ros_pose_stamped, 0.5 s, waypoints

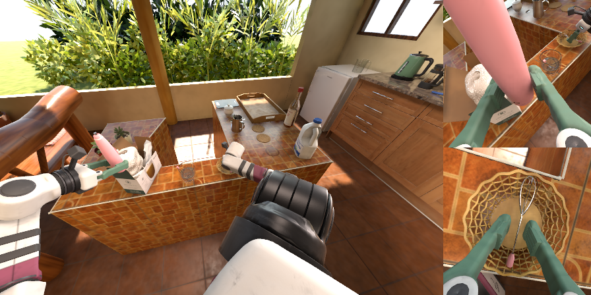R 363 -558 31, 30 -30 -91, -71 -71 0, 20. L 569 -163 290, 15 -89 -42, -98 -17 0, 32. Camera 96 -71 660, 40 -63 -67, -84 -54 0
right_pose: {position: {x: 0.3629, y: -0.5581, z: 0.0310}, orientation: {x: 0.902, y: -0.374, z: 0.201, w: 0.084}}
right_gripper: {position: 0.0200}
left_pose: {position: {x: 0.5694, y: -0.1631, z: 0.2895}, orientation: {x: 0.647, y: -0.542, z: 0.410, w: 0.347}}
left_gripper: {position: 0.0319}

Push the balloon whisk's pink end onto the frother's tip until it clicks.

right_pose: {position: {x: 0.3622, y: -0.5588, z: 0.0308}, orientation: {x: 0.901, y: -0.374, z: 0.201, w: 0.084}}
right_gripper: {position: 0.0000}
left_pose: {position: {x: 0.5691, y: -0.1627, z: 0.2899}, orientation: {x: 0.647, y: -0.541, z: 0.410, w: 0.347}}
left_gripper: {position: 0.0000}
